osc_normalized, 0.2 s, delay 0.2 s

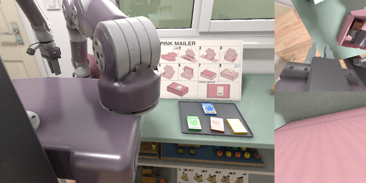R 440 105 16, -1 -1 -100, -52 -85 1, 54. L 495 277 161, 1 0 -100, -52 -85 -1, 28. Base. Camera -253 -255 524, 84 14 -52, 14 -99 -4

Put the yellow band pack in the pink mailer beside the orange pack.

[0.000, 0.000, 0.000, 0.000, 0.000, 0.000, -0.14, 0.000, 0.000, 0.000, 0.000, 0.000, 0.000, 0.41, 0.000, 0.000, 0.000]
